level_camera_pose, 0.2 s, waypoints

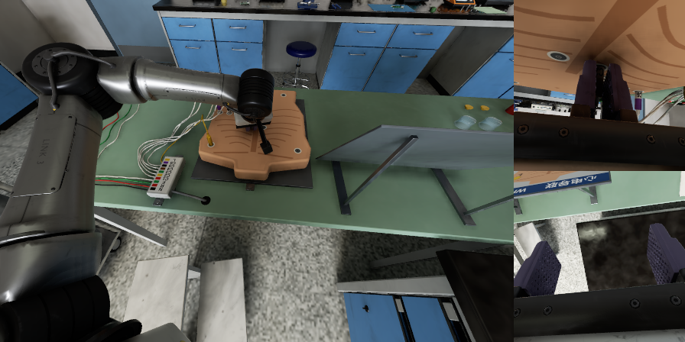R 565 30 65, 2 91 42, 100 0 -6, 94. L -19 353 417, -10 86 50, -98 0 -19, 11. Camera 429, 0 83 56, 100 0 0
R641507266502591542600500494094 L495588354490586550402500481011

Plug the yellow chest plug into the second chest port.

L495588354490587549402500481026
